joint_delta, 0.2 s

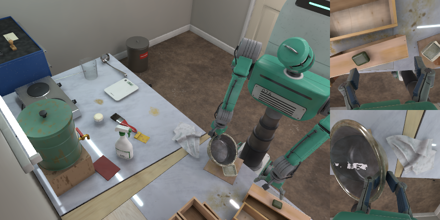R joints 142 -14 12 119 -6 -22 38, 409 -183 158, 0 -9 -100, -25 -96 9, 6. L joints 133 -2 13 101 -15 -33 22, 507 198 167, 0 0 -100, 0 -100 0, 116. Torso joints 332. Base. Camera 1325 153 1330, -55 -42 -72, -65 76 5

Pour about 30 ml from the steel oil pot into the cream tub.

R502508502503500504497494 L500500500501500500500500
